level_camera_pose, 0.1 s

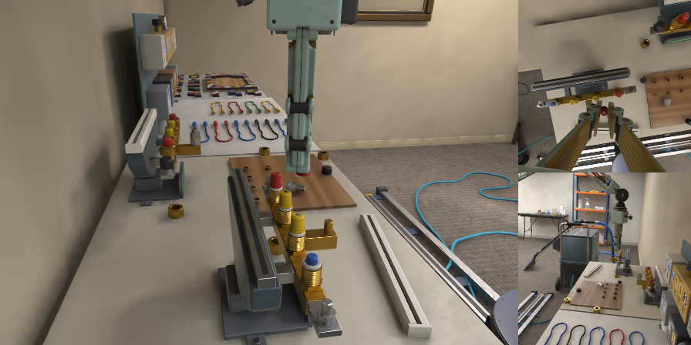R 56 176 488, 1 100 1, 14 -1 99, 16. Base. Camera 379, 0 39 92, 100 -1 0
R514544372501600501514499599016 B500500500

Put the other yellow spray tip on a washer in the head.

R513542358500600500502500600013
